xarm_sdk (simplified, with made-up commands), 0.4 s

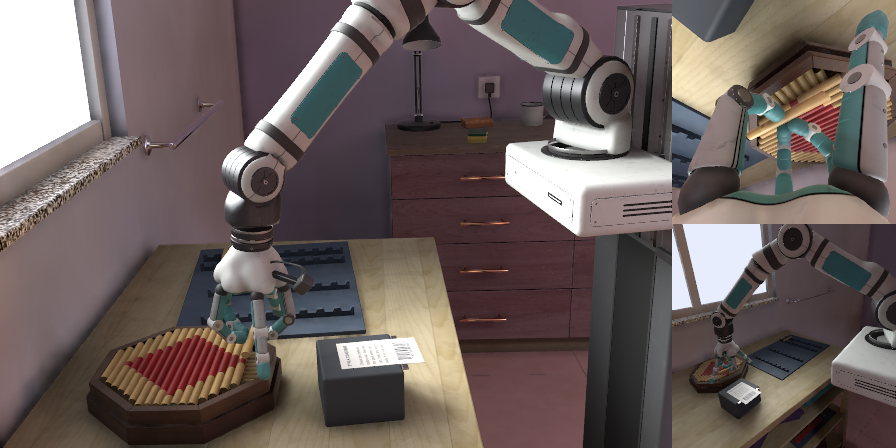R 659 206 78, 9 -1 -100, 98 -16 10, 10, tips 0 -13 133, 102 -33 138, 7 11 132, -7 10 132, -101 -33 139. Base. Camera 649 1249 588, -11 -94 -31, -99 13 -4
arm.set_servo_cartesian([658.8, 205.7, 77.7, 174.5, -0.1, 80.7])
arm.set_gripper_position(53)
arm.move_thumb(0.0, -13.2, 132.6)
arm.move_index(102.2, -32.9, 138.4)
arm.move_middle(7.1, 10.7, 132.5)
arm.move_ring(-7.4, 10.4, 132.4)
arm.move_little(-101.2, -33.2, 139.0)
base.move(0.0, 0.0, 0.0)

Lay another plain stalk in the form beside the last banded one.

arm.set_servo_cartesian([663.7, 219.8, 53.3, 174.7, -0.5, 80.1])
arm.set_gripper_position(0)
arm.move_thumb(0.0, -11.7, 132.0)
arm.move_index(103.6, -33.3, 137.7)
arm.move_middle(5.7, 8.8, 130.6)
arm.move_ring(-6.3, 6.9, 130.3)
arm.move_little(-103.4, -34.0, 137.3)
